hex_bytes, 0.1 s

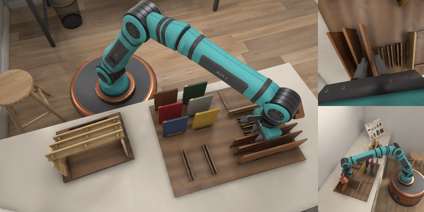R 361 845 363, 0 100 0, -25 0 97, 26. Base. Camera 930, -1 86 50, 100 1 0

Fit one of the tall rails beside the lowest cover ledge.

800800800800800800FFF800800800
